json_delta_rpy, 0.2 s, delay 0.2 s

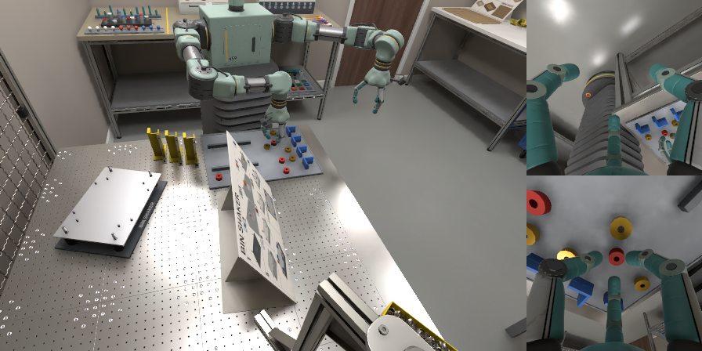R 424 37 50, 0 0 -100, -100 1 0, 34, tips 0 -25 147, 22 12 147, -21 12 146. L 487 425 178, 0 1 -100, 97 -23 0, 94, tips 0 55 146, 47 -27 147, -47 -27 147. Base. Camera 1303 -429 767, -65 32 -69, 38 92 6

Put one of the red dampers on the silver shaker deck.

{"right": {"position": {"x": -0.3, "y": 0.0, "z": -9.8}}}
